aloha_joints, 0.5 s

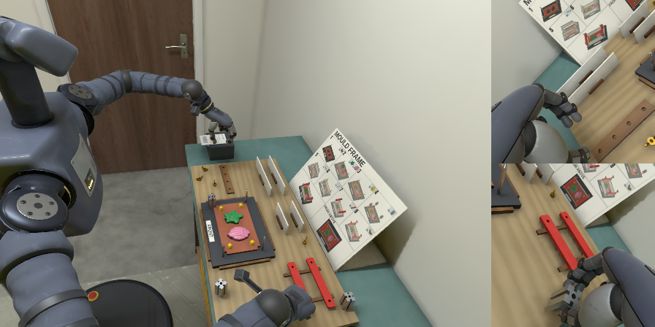R joints 58 67 -69 93 82 -44 -8, 572 -341 80, 2 1 -100, 86 51 2, 18, tips 16 30 124, 24 64 125, 6 64 125, -10 40 61, -21 40 56. L joints 58 70 -55 117 63 -67 33, 521 295 183, 0 0 -100, -98 22 0, 33, tips 15 -23 125, 24 -71 125, 7 -71 125, -10 -40 66, -22 -39 59. Torso joints 709. Base. Camera 328 -667 847, 23 75 -62, 97 -24 7
[1.013, 1.218, -0.963, 2.042, 1.103, -1.172, 0.580, 0.34, 0.015, -0.023, 0.125, 0.024, -0.071, 0.125, 0.007, -0.071, 0.125, -0.010, -0.040, 0.066, -0.022, -0.039, 0.059, 1.007, 1.162, -1.199, 1.623, 1.431, -0.766, -0.143, 0.19, 0.016, 0.030, 0.124, 0.024, 0.064, 0.125, 0.006, 0.064, 0.125, -0.010, 0.040, 0.061, -0.021, 0.040, 0.056, 0.709, 0.000, 0.000, 0.000]

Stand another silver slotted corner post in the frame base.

[1.029, 1.221, -0.980, 2.042, 1.107, -1.168, 0.583, 0.35, 0.015, -0.023, 0.125, 0.024, -0.071, 0.125, 0.007, -0.071, 0.125, -0.010, -0.040, 0.066, -0.021, -0.039, 0.060, 1.101, 1.171, -1.192, 1.763, 1.554, -0.894, -0.283, 0.04, 0.017, 0.050, 0.117, 0.023, 0.055, 0.122, 0.006, 0.055, 0.121, -0.010, 0.040, 0.058, -0.021, 0.041, 0.053, 0.709, 0.000, 0.000, 0.000]
